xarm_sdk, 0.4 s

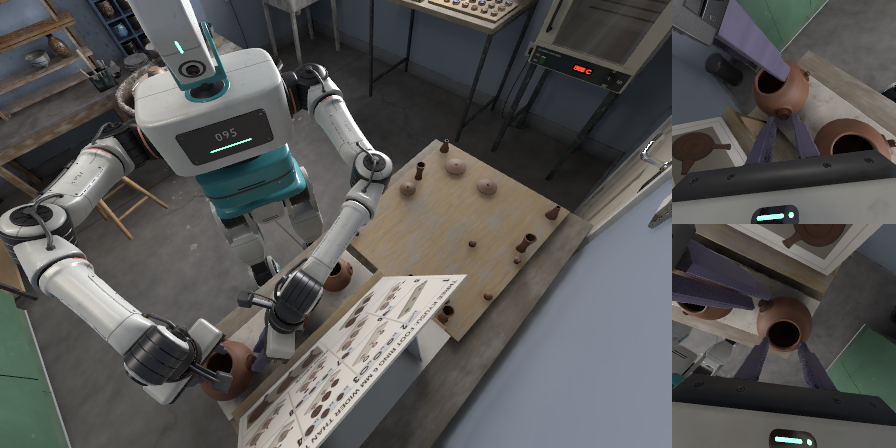R 553 -198 161, -16 -13 -98, 59 -81 1, 54. L 572 -107 118, 7 -57 -82, -94 23 -25, 30. Base. Camera 766 70 836, -53 13 -84, 37 93 -9
right.set_servo_cartesian([553.5, -198.4, 160.6, 179.3, 11.7, 36.1])
right.set_gripper_position(359)
left.set_servo_cartesian([571.5, -107.2, 118.2, -163.1, -31.6, -112.9])
left.set_gripper_position(200)
base.move(0.0, 0.0, 0.0)

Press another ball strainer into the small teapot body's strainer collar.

right.set_servo_cartesian([542.0, -165.2, 216.5, 181.0, 6.0, 40.4])
right.set_gripper_position(239)
left.set_servo_cartesian([561.5, -54.7, 167.3, -165.2, -27.7, -111.1])
left.set_gripper_position(239)
